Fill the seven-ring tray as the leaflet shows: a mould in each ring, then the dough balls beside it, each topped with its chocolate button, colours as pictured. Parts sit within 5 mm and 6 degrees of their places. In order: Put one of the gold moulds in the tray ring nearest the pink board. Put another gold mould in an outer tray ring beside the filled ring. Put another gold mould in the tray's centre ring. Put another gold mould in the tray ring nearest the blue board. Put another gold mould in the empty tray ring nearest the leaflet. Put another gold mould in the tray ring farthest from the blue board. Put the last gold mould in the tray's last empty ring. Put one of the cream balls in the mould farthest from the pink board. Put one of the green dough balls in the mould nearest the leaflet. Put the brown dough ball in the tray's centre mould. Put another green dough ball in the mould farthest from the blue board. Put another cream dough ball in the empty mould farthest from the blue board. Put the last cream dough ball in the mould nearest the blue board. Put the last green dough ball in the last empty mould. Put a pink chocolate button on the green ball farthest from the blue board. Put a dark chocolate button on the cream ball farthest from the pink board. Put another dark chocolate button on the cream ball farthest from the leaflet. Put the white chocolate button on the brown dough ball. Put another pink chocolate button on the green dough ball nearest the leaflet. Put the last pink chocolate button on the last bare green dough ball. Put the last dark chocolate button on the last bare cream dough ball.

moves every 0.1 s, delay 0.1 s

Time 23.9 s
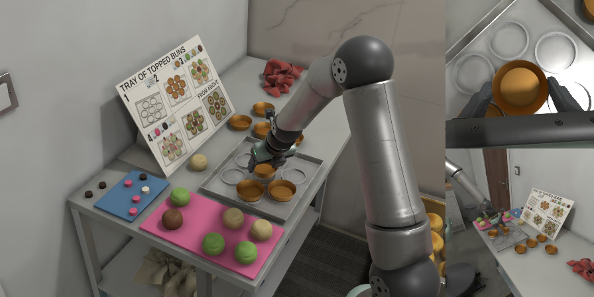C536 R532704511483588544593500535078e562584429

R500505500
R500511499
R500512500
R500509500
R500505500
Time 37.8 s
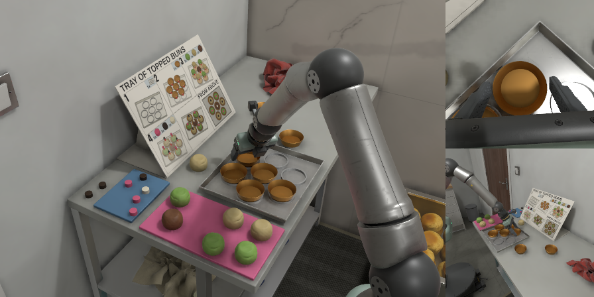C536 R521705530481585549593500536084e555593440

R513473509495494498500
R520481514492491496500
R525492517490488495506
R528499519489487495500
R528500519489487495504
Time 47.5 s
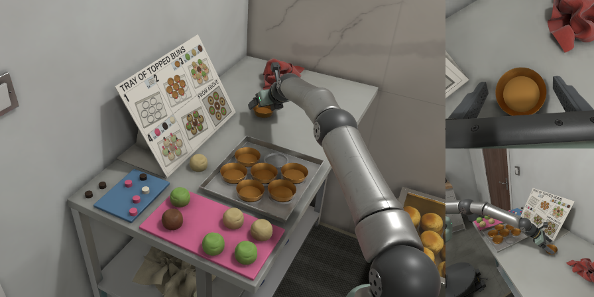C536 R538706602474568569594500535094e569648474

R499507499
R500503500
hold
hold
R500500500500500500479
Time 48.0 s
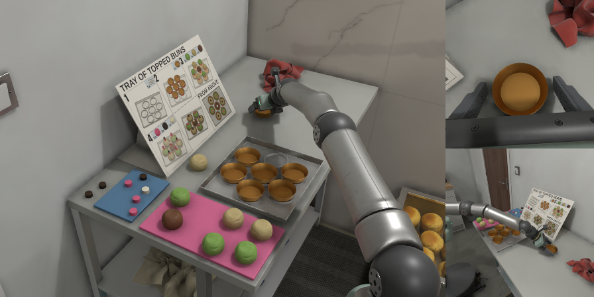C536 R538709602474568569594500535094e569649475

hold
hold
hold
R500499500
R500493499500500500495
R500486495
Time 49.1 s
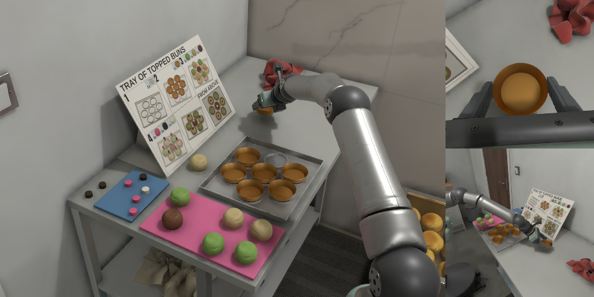C536 R539700588473568568593500536077e575620466

R503499449499498500500
R503500450499497500500
R503501450
R503501450500498500500
R503501450500498500500
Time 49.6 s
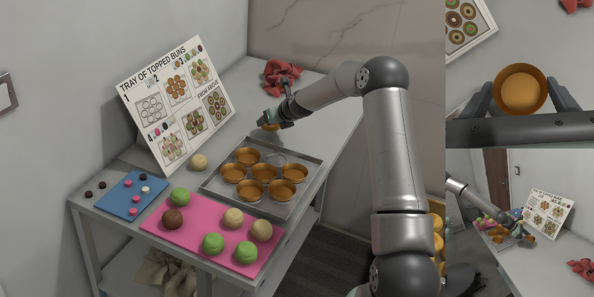C536 R541699557471568567592500540076e586601454

R503501451499498500500
R502501452499498500500
R502503458
R502505466500499500500
R501507479
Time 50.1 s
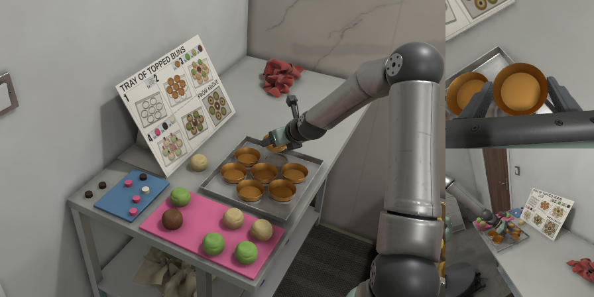C536 R543700534469568567591500542076e593592444

R501509491499499501500
R500508498
R500503500500500500500
hold
hold
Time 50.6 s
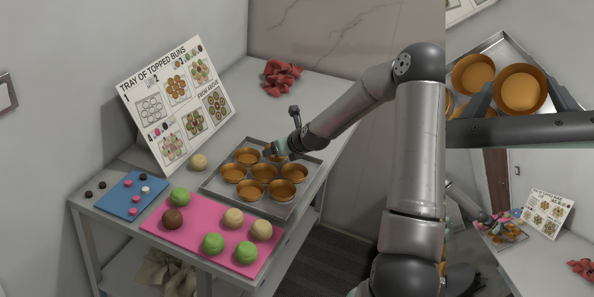C536 R543703530468568566590500543076e595593444

R501506500
R500511500
R500512500
R500509500
R500506500
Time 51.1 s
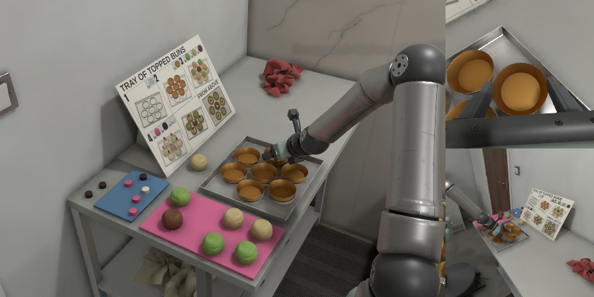C536 R543707530468568566590500543076e595596447

R500502500500500500510
R500501500500500500508
hold
hold
R500498500
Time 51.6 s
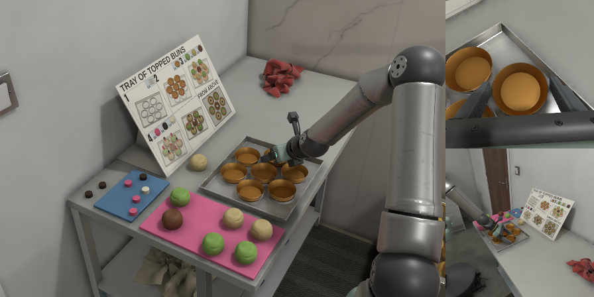C536 R543708530468568566590500543084e595596448

R500492500
R498484499499500500500
R489475498496499498500
R479472498492498496500
R470479497489497495500
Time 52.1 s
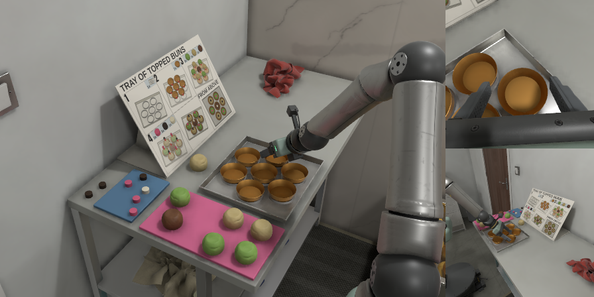C536 R540700530469572563590500544084e587589441

R467490497488497494500
R463496497488497493493
R459498495486497492500e447507495
R458499495485497491496
R458500495485497491500
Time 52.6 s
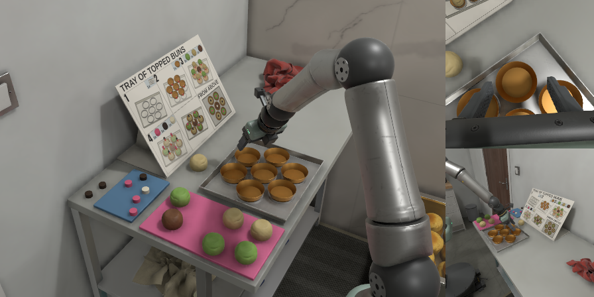C536 R518695527477589539587500550073e558590436

R457500495485496491500
R458501495486496491500
R458501495486496491500
R457501495485497491500
R462505496487497492500
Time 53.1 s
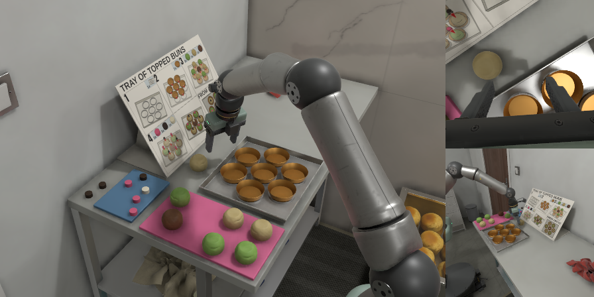C536 R496695524491599514583500556073e540606443

R469511496490497493500
R480514497493498495500
R490513499
R497508500499500500500
R500504500
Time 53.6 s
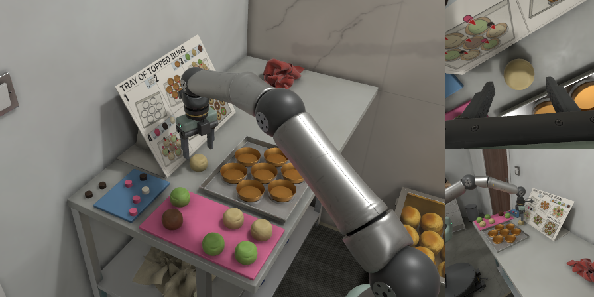C536 R484701523500600500581500558073e532621449

hold
hold
R500499500
hold
R500501500
R500508500
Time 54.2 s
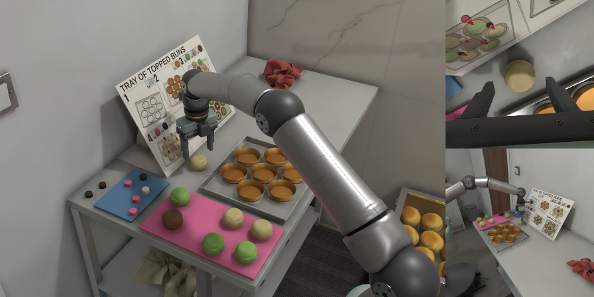C536 R484701523500600500581500558073e532621449

R500515501
R499516501
R500514500
R500509499
hold
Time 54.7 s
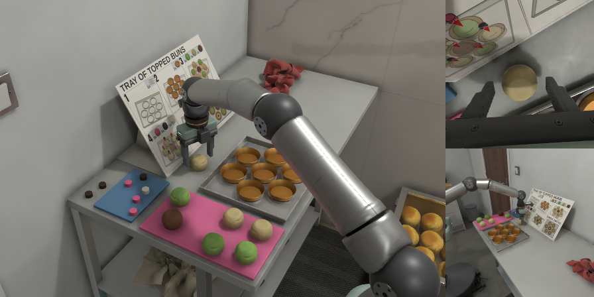C536 R484709523500600500581500558073e531623450

hold
R500500500500500500469
hold
hold
hold
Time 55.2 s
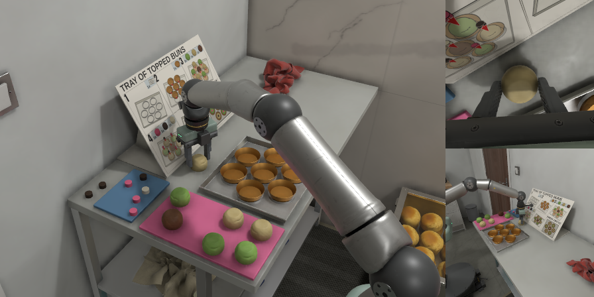C536 R484709523500600500581500558049e531623450

hold
hold
R500499501
R501493501
R504485500
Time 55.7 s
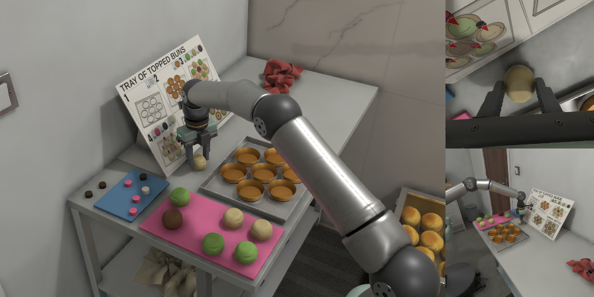C536 R484708523500600500581500558044e531623450

R516477501
R530474503500501500500
R541480504500502500500
R547489504500502500500
R550495505500502500500
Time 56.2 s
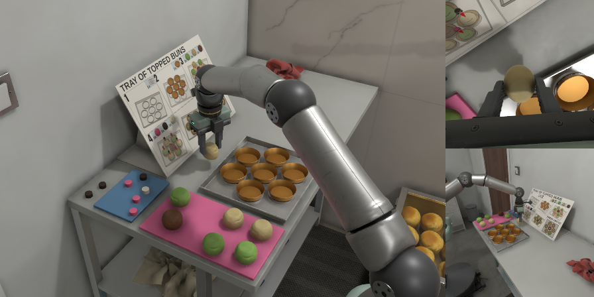C536 R499698524500600500582500557044e541610448

R551498505500502500500
R550500505499502500500
R550500505500503500500
R550499504
R548500504500502499500
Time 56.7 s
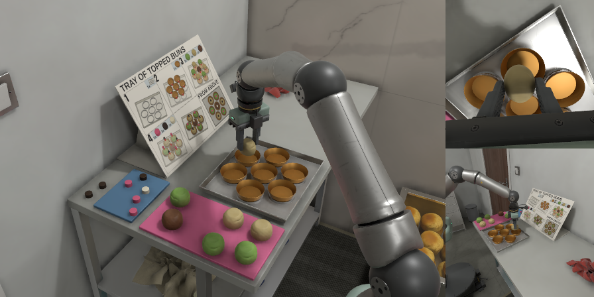C536 R529697528499600500585500553044e554602448

R540502504
R531505503499501500500
R518507502500501500500
R507509501
R501506500
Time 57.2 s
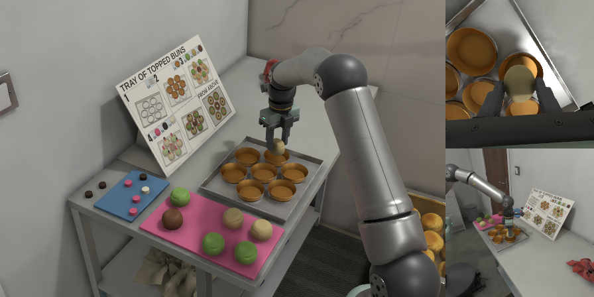C536 R543699529500600500586500551044e560601450

hold
hold
hold
R499505499
R499510499
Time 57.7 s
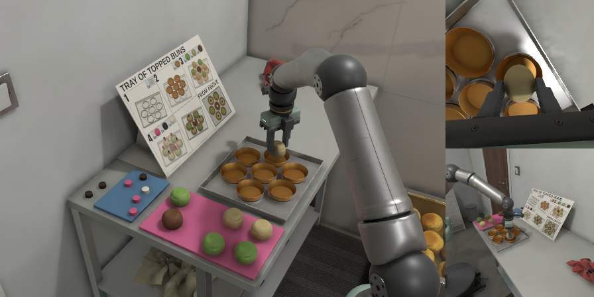C536 R544701529500600500586500551044e559602450

R499511500
R500510500
R500507500
R500504500
R500502500
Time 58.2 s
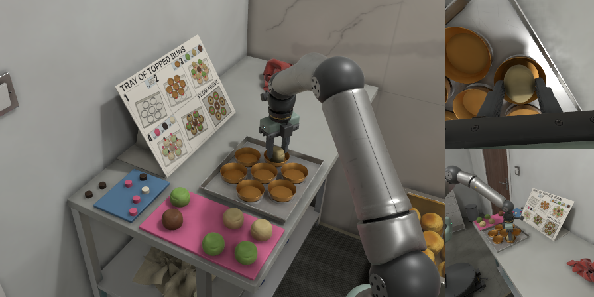C536 R543706529500600500586500551044e559603451

R500501500500500500529
hold
hold
hold
R500499500
R500493500
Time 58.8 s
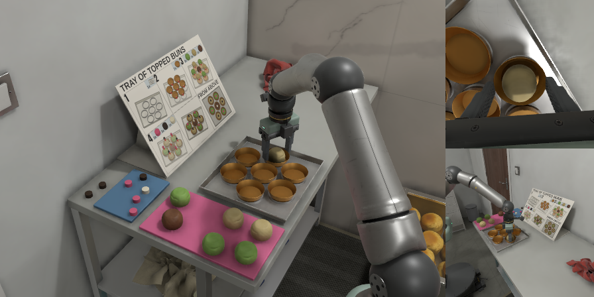C536 R543706529500600500586500551073e559604451

R497486498
R486481491
R473481482
R464488476
R460496473
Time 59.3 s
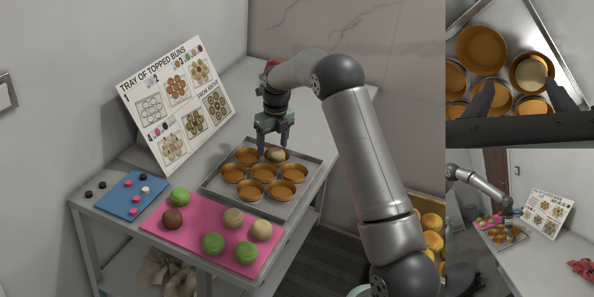C536 R535698524500600500586500551073e555598445

R458500473
R458500472
R458500472
R458500472
R458500472
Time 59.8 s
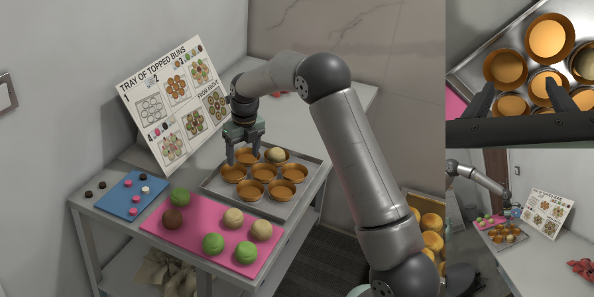C536 R510698507500600500586500551073e546595436

R458500472
R458500472
R458500473
R459500473
R461500474
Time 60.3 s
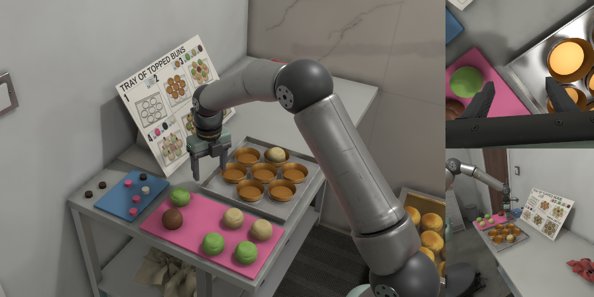C536 R489698493500600500586500551073e536595428

R466500477
R472500482
R482502488
R490504493
hold
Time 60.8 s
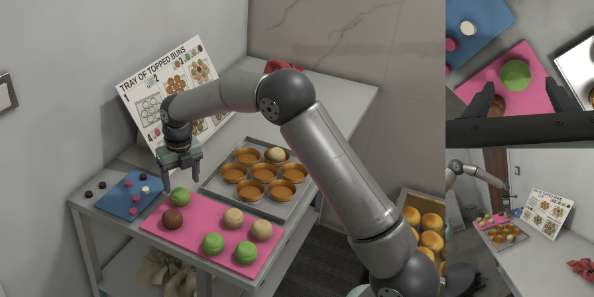C536 R475698482500600500586500551073e530597425

hold
hold
R500508500
R499515500
R500517501
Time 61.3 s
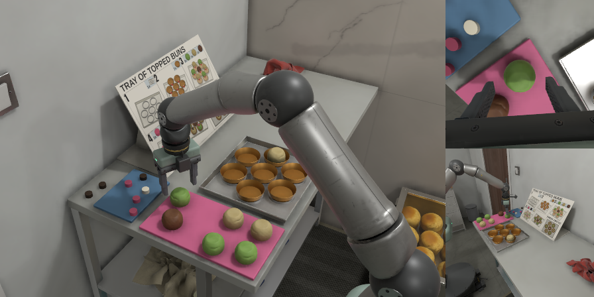C536 R474701482500600500586500551073e529599426

R500513501
R500509500
hold
hold
R500500500500500500470
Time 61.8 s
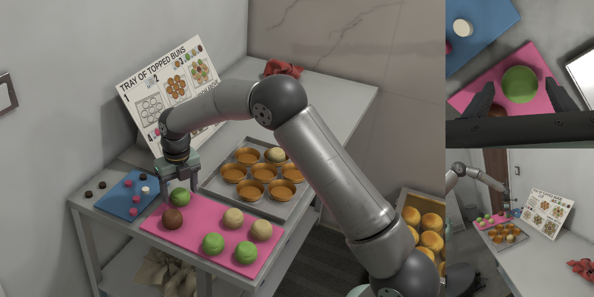C536 R474706482500600500586500551073e528601427

hold
hold
hold
R500499500
R501492501
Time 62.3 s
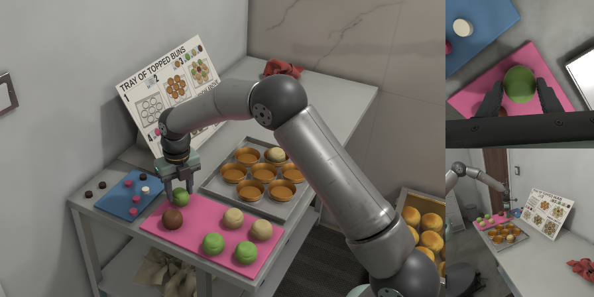C536 R474706482500600500586500551045e528601427

R505484505
R516480516
R528481527
R535486534
R538493536
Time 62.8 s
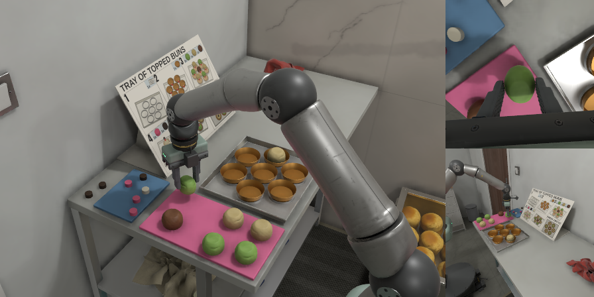C536 R483698491500600500586500551044e535597430

R539499537
R539500537
R538500537
R539500538
R539500537
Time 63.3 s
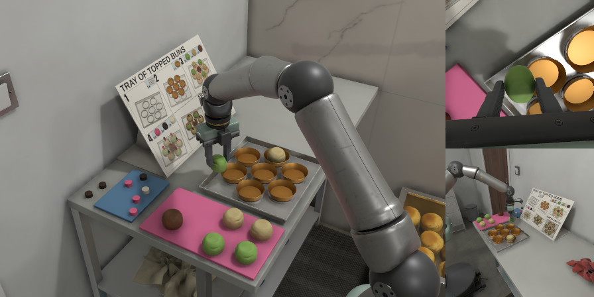C536 R504697512500600500586500551044e544600441

R537500536
R532502532
R526505525
R515507515
R506508506
